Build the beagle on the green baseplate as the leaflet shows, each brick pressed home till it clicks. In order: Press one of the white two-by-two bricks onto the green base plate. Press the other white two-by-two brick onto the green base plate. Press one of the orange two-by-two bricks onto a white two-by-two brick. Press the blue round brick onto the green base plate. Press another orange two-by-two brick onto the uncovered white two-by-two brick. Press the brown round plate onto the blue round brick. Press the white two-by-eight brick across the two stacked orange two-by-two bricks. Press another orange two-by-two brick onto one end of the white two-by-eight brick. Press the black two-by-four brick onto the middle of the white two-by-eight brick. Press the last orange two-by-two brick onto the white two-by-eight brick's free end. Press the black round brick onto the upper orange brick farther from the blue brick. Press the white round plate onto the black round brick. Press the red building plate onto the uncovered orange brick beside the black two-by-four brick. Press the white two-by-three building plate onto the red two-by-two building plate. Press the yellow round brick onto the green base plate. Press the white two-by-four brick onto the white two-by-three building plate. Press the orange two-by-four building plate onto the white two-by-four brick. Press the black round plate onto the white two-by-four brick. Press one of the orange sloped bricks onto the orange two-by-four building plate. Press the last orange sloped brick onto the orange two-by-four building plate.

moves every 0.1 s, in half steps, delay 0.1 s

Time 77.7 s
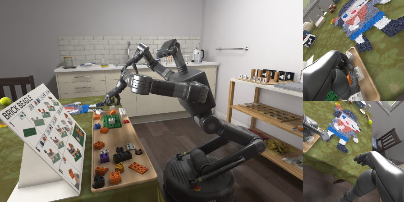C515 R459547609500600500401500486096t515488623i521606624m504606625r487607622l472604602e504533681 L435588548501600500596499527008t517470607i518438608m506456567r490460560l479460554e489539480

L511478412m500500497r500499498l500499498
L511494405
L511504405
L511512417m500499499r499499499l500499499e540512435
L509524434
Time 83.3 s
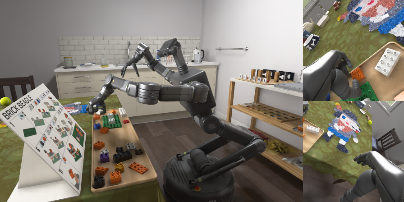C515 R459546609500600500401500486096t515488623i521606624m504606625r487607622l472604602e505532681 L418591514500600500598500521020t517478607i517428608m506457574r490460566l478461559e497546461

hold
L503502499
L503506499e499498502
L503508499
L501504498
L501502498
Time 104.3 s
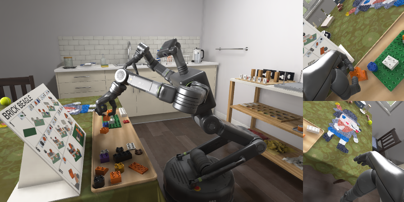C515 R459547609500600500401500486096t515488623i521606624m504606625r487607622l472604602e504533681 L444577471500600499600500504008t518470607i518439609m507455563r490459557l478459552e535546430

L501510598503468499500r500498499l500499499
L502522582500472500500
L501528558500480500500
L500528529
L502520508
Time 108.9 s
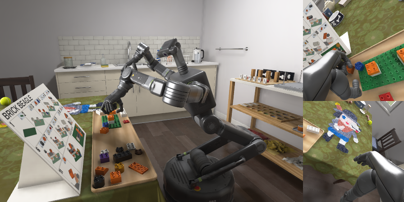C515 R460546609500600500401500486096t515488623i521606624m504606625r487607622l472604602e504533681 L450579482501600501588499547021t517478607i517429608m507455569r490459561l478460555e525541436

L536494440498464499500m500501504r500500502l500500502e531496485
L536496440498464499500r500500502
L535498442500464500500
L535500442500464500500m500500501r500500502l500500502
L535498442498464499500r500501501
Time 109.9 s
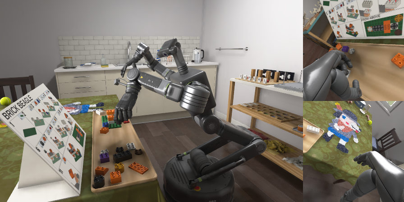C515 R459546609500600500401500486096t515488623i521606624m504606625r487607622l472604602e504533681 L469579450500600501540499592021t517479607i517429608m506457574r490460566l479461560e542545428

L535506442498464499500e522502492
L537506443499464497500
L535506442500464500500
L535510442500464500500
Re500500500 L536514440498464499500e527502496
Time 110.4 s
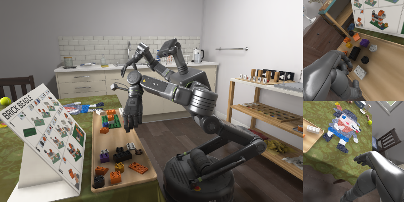C515 R459546609500600500401500486096t515488623i521606624m504606625r487607622l472604602e504533681 L478581434500600501508499600021t517479607i517429608m506457574r490460566l479461560e549547426

L537520443498466499500e525498497
L535524446499466502500e522502495
L529536455500470500500e517510496
L524544463498478499500e509514497
L513538480498488499500e504512498
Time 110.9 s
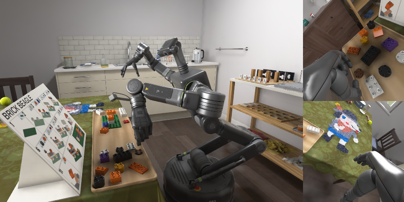C515 R460546609500600500401500486096t515488623i521606624m504606625r487607622l472604602e505532681 L486589420500600500478500598021t517479607i517429608m506457574r490460566l479461560e556549425

L504526493e501506498
L502512501
hold
L502498501
hold
hold
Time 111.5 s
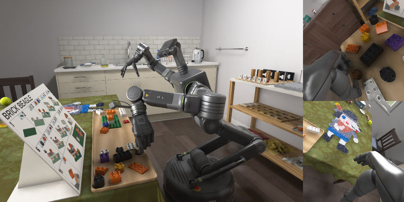C515 R460546609500600500401500486096t515488623i521606624m504606625r487607622l472604602e504532681 L487594418500600500475500597021t517479607i517429608m506456574r490460566l479461560e557551424

hold
L499502502
L499506502
L500508500
L502504501
hold
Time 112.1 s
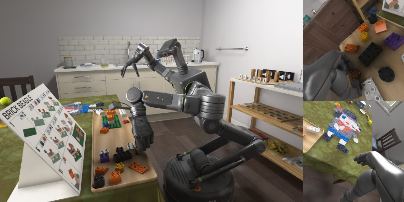C515 R459546609500600500401500486096t515488623i521606624m504606625r487607622l472604602e504533681 L487596418500600500475500597021t517479607i517429608m506456574r490460566l479461560e557551424

hold
L502498501
hold
Lt500497500i500503500
Lt501494500i501505500
Li501505500
Li501505500
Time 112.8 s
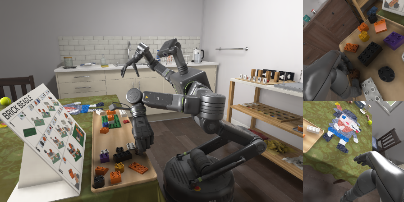C515 R459546609500600500401500486096t515488623i521606624m504606625r487607622l472604602e504533681 L487596418500600500475500597016t517475607i517432608m506457574r490460566l479461560e557551424

Lt500498499i500505500
Li500505500
Lt500498500i500505500
Lt500497500i501505500
Lt500496500i501505500
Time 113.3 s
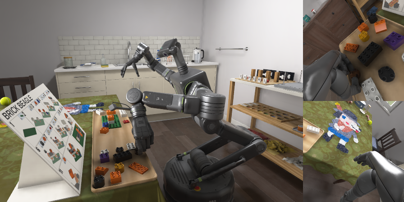C515 R459546609500600500401500486096t515488623i521606624m504606625r487607622l472604602e504533681 L487596418500600500475500597009t517471607i518439608m506457574r490460566l479461560e557551424

Lt500498499i500503499
Lt500494497i501506496m500500497r500500498l500500498
Lt501491495i502509494r500500497
L501494503t501490495i502511494m500500497l501500497
L500474504t501489495i502513494m500500497r500500497
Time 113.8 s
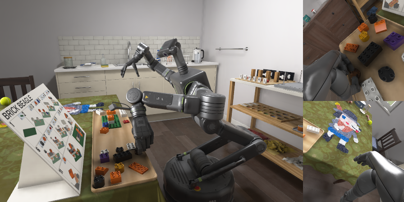C515 R459546609500600500401500486096t515488623i521606624m504606625r487607622l472604602e504533681 L487596418500600500475500597008t518470607i518439609m506456572r490460564l479461558e557551424

L495452508500506500500m500500497r500500497l501499497
L483442527500518500500m500500497r500500497
L469446544500530500500
L461460553500536500500i503512492m500500497r500500497l500500498e476474508
L461472553500538500500
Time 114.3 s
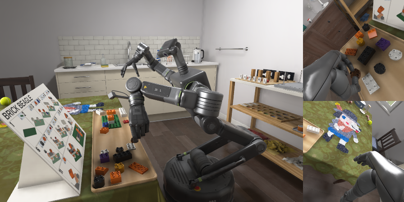C515 R460546609500600500401500486096t515488623i521606624m504606625r487607622l472604602e504532681 L482585424500600500490500599007t518470608i518439609m507456568r490460560l479460554e554548425

L461480553500540500500
L460486555500540500500m500500497r500499498l500499498
L460488555502538501500
L460490555502538501500
L461492553499538502500t501489494i501512493m500499499r499499499l500499499
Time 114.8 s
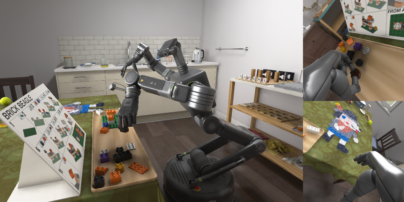C515 R459547609500600500401500486096t515488623i521606624m504606625r487607622l472604602e505532681 L471581438500600500525500597008t518470608i519439609m507456563r491459557l479459551e548543427

L461492553499538502500e475486510
L461494553502538501500e477484509
L461494553502538501500t501491495i502511494r500498499e474486511
L461496553500538500500t500494496i501508496e475488510
L464498553500538500500t500495496i500507496
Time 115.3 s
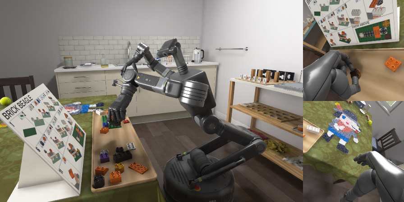C515 R459547609500600500401500486096t515488623i521606624m504606625r487607622l472604602e504533681 L460580453500600500557500582008t518470608i519439609m507455563r490458556l478458551e541540429

L461498553502538501500i500507496
L461500553502538501500t500494496
L461500553500538500500t500496497
L462502552499538502500
L462504552501538503500
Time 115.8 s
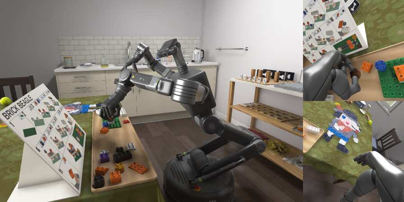C515 R459547609500600500401500486096t515488623i521606624m504606625r487607622l472604602e504532681 L449580467501600499582500557008t518470607i518439609m507455563r490457556l478458551e533538433

L462508552502538501500t500495497e470498514
L467514548500534500500t500496497e471498515
L473520538500528500500t500495497i502508496e475502513
L483524522502516501500t500496497
L493524510502508501500
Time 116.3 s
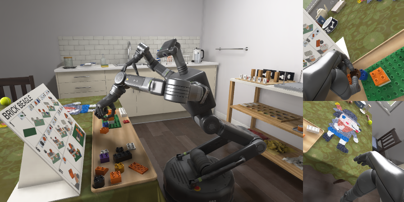C515 R459547609500600500401500486096t515488623i521606624m504606625r487607622l472604602e504533681 L440585479501600499595500530008t518470607i518439609m507455563r490457556l478458551e526538436

L500516504i501507496
hold
hold
Lt499495497i501508496
hold
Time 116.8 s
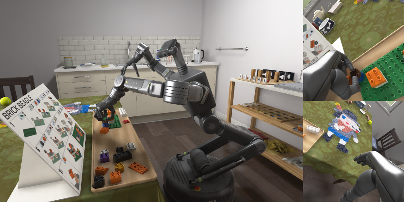C515 R459546609500600500401500486096t515488623i521606624m504606625r487607622l472604602e504533681 L439588480500600500596500528008t518470607i518439609m507455563r490457556l478458551e525540436

hold
L502498497
hold
hold
hold
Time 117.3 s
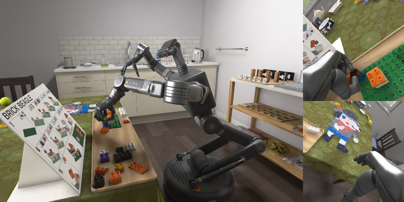C515 R459546609500600500401500486096t515488623i521606624m504606625r487607622l472604602e504533681 L439588479500600500596500528008t518470607i518439609m507455563r490457556l478458551e525540436

L503498499498506506500
L504498498500510512500
L504500498499508509500
hold
L503502499
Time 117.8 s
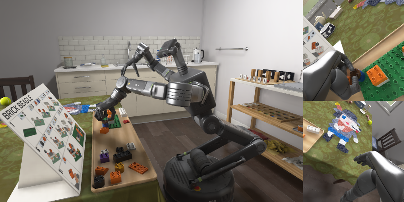C515 R460546609500600500401500486096t515488623i521606624m504606625r487607622l472604602e504533681 L439588479495600499597505523008t518470607i518439609m507455563r490457556l478458551e528541434

L503504499
hold
L503500502
L502500504
L500500504
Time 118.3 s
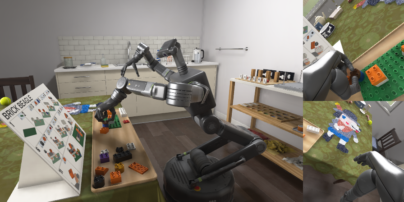C515 R459546609500600500401500486096t515488623i521606624m504606625r487607622l472604602e504533681 L439589479495600499597505523008t518470607i518439609m507455563r490457556l478458551e528542434

L497500501i502509495
L499502497t499494497i502510495
L501504498t499493496i502511494
L503508499t499492496
Lt500491495i503512493
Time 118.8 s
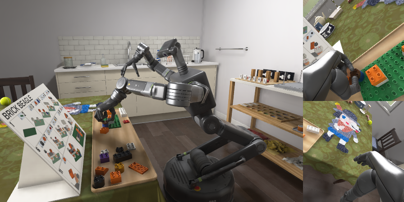C515 R460546609500600500401500486096t515488623i521606624m504606625r487607622l472604602e504533681 L439589479495600499597505523008t518470607i518439609m507455563r490457556l478458551e527542434

L503508499500500500500t500490495i503513493
hold
L503506499t499490495
L503508499
L502512501
L502518501
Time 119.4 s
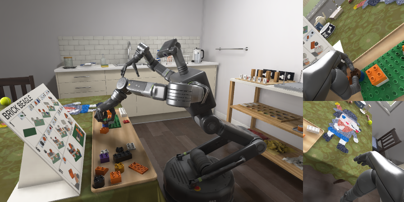C515 R459547609500600500401500486096t515488623i521606624m504606625r487607622l472604602e504533681 L439589479494600499597506523008t519470607i519439609m507455563r490457556l478458551e528542434

L502524501
L503526499
L503526499
hold
L502516501
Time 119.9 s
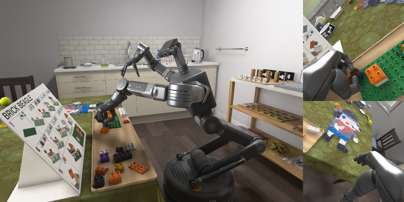C515 R460546609500600500401500486096t515488623i521606624m504606625r487607622l472604602e504533681 L439590479493600499597507523008t519470606i519438608m507455563r490457556l478458551e528543434

L502506501
L502504501
hold
hold
hold
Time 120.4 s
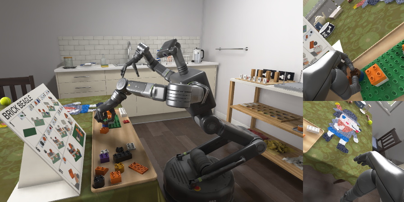C515 R459547609500600500401500486096t515488623i521606624m504606625r487607622l472604602e504533680 L439590479494600499597506523008t519470607i519438609m507455563r490457556l478458551e527543434

L503500502t500492496i501510495
L502498501t500497499i500504499
L502496501t500501500i500499500
L503494499t500502500
L503482499t500503500i500497500
L502466501t500503500i500497500e500482504
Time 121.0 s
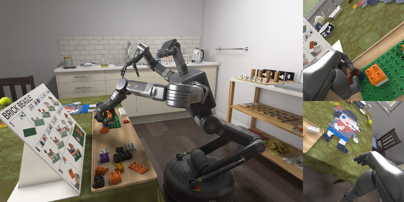C515 R459546609500600500401500486096t515488623i521606624m504606625r487607622l472604602e504533681 L439590479495600499597505523009t519470607i519438609m507455563r490457556l478458551e527543434

L502458501t499505500i499493500m500501502r500501502l500501501
L502460501t498507501i498492499m500501506r500502504l500501504
L503480499t498505500m500502507l500502506
L500490500m500501507r500501506
Lm500500506l500500502
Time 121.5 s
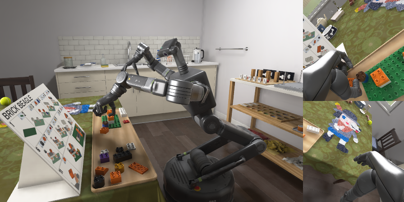C515 R460546609500600500401500486096t515488623i521606624m504606625r487607622l472604602e505532681 L439581479494600499597506523021t517478607i518429608m507457568r490459559l478460554e528539435

Lr500501504l501500502
Lr500500501
Lt500502504i499496506m499500505
Lt501510513i500486515m499495523l500501501
Lt500522517i502474516m498473544r500500501
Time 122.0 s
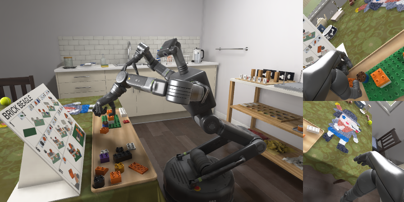C515 R459546609500600500401500486096t515488623i521606624m504606625r487607622l472604602e505532681 L439581479494600499597506523024t517480609i517425612m506457577r490460564l479460558e528539435

Lt499529512i506474509m499448545r500500502l500500501
Lt500522504i506482501m498444527l500500501
Lt498511499i505492499m503465507
Lt498505499m502482500r500500501
hold
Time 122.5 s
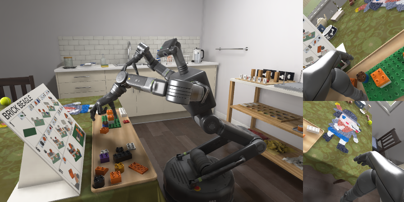C515 R459546609500600500401500486096t515488623i521606624m504606625r487607622l472604602e505532681 L439581479495600499597506523096t516510624i523394624m505399625r490460565l478461559e528539435

hold
L505482508t500493501i500503501m500503499
L508466522t500488501i500508501m500509499
L514462552501498498500t500485501i500511501m500511500
L518472579t500487500i500513500m500513500e466468530
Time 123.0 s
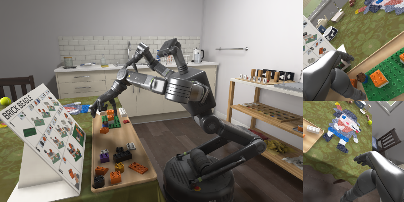C515 R459546609500600500401500486096t515488623i521606624m504606625r487607622l472604602e505532681 L440577482495600499597505523088t515503624i524400626m506400625r490460566l478461559e527538435

L523484593499498497500t500487500i500512500m500513500e456468538
L525492597499496497500t500487500i500512500m500512500e452468545
L525496597499496497500t500491500i500512500m500512500e450472548
L525500594499498497500i500501500m500501500e450476551
L525504597502498497500t501491499i500502500m500502500r500500498l501500499e449478557
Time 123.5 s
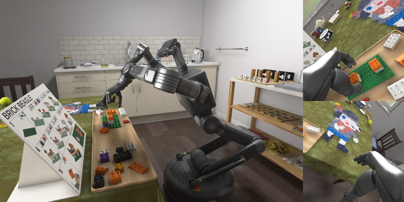C515 R459546609500600500401500486096t515488623i521606624m504606625r487607622l472604602e505532681 L446574507497600499597503526051t515485624i524419625m506419625r490460566l478461559e517529445

L524508596502498497500t500499500i500504500m500504500r499500500l501500500e450478563
L523514593501498498500t500497500i500505500m500504500
L524526585499498497500t500503500i500501500m500501500r500500501l500500501
L519534567t500499500i500501500m500501500
L513540546501498498500t500502500m500502500
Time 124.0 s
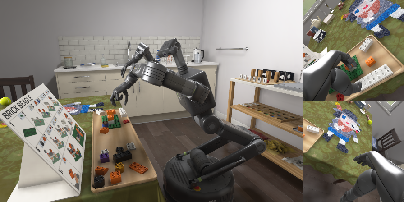C515 R459547609500600500401500486096t515488623i521606624m504606625r487607622l472604602e504532681 L452579531499600499596501528046t515482624i524421625m506421625r490460566l479461559e504525462

L508536522i500502500
L505528508
L503514499
hold
hold
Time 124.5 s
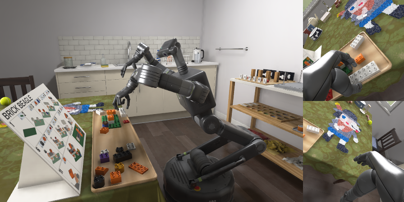C515 R459547609500600500401500486096t515488623i521606624m504606625r487607622l472604602e505532681 L453587536500600500596500529045t515483624i524423626m506423625r490460566l479461560e499528467

hold
L501512498e499500502
L501524498
L503524499500502500500
L503518499
L503508499
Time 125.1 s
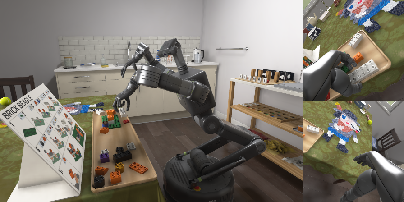C515 R459547609500600500401500486096t515488623i521606624m504606625r487607622l472604602e505532681 L453591536500600500596500528045t515483624i524423626m506423625r490460566l479461560e498529467

L503502499
hold
hold
Lt500496500i500505500m500505500
hold
Lt500496500i500505500m500505500
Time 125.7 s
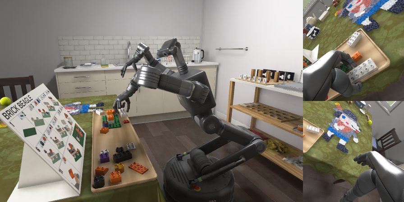C515 R459547609500600500401500486096t515488623i521606624m504606625r487607622l472604602e505532681 L453592536500600500596500528043t515483624i524424626m506424625r490460566l479461560e498529467

Lt500496500i500505500m500505500
Li500505500m500505500
Lt500497500i500506500m500505500
Lt500496500i500501500m501500500
hold
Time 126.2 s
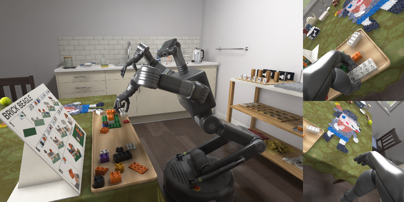C515 R459547609500600500401500486096t515488623i521606624m504606625r487607622l472604602e505532681 L453592536500600500596500528031t515477624i524431626m506431626r490460566l479461560e498529467

Lt500501500i500502499m500501499
Lt500494499i499507499m499506499r500500499l500500499
Lt501487497i499511498m499510497r500500497l501500497
Lt501480495i499512497m500511497
L504486498r500500497l501499497
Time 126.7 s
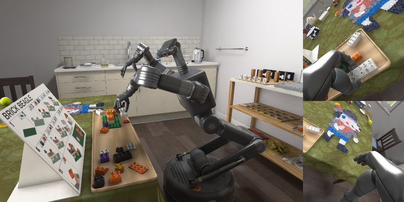C515 R459547609500600500401500486096t515488623i521606624m504606625r487607622l472604602e505532681 L453592536500600500596500528027t515475624i524433626m506433625r490460564l479461558e498529467

L504466498t501480494i498512496m500510496r500500497l501500497
L498442489
L489424469t502480494i498511497r500500497l500500498
L478426445
L470442426r500499497l500499498e539490454
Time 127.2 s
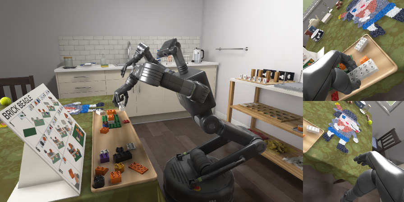C515 R460546609500600500401500486096t515488623i521606624m504606625r487607622l472604602e505532681 L451579532500600500596500528026t515475624i523434625m507433625r490460560l479461554e501526465

L465466413e539504447
L464482408e535516449
L467496414r499499498l500499499e530518457
L472512429e520526465
L479518451e511520479
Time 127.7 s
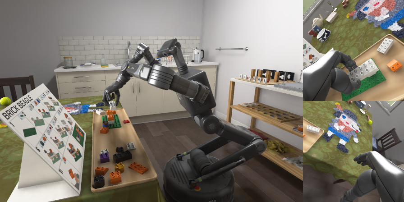C515 R459547609500600500401500486096t515488623i521606624m504606625r487607622l472604602e505533681 L442574510500600500596500528026t515475624i524434625m507433625r490459557l479459552e511527452

L492524476r500499499l500499499e503518488
L502518494
L503508499
hold
hold
hold
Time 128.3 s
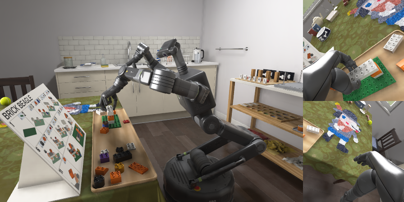C515 R459546609500600500401500486096t515488623i521606624m504606625r487607622l472604602e504533681 L440578505500600500596500528026t515475624i524434625m507433625r490458556l478458551e512531448

L502502501501500498500
L502506501
L502506501501500498500
L502504504
L501502503
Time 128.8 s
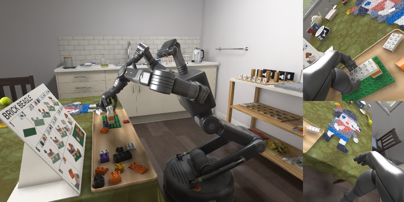C515 R459547609500600500401500486096t515488623i521606624m504606625r487607622l472604602e504533681 L440580505501600500596499528026t515475624i524434625m507433625r490458556l478458551e512531449

L498500499
L500500496
L502500494
L505500496
L506502499
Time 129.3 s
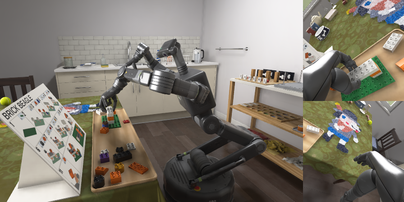C515 R459547609500600500401500486096t515488623i521606624m504606625r487607622l472604602e504533681 L439580505501600500596499528026t515475624i524434625m507433625r490458556l478458551e512532449

L504504500
L502508501
L502508501
hold
hold
L503514499t504470490i498516495m499514495r500499500
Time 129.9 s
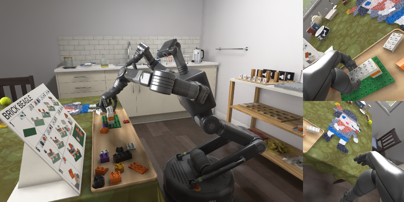C515 R460547609500600500401500486096t515488623i521606624m504606625r487607622l472604602e504533681 L440580505501600500596499528026t515475624i523434625m506433625r490458556l478458551e512532448

L503520499t505463485i498520493m499518493
L503524499t505462484
L503530499
L502532501t504463484i497520493m499518492
L504530500
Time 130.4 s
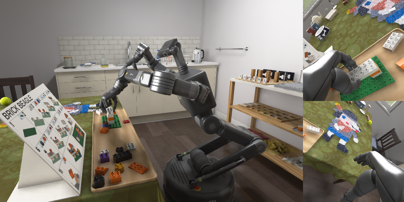C515 R460547609500600500401500486096t515488623i521606624m504606625r487607622l472604602e504533681 L440581505500600501596500528025t515474624i524434625m506434624r490457556l478458551e512533448

L504532500
hold
L504530500
hold
L504526500t503470490i498515496m500513496
L504514500t501489498i499505499m500505499
L504500500t500501500i500499500m500499500
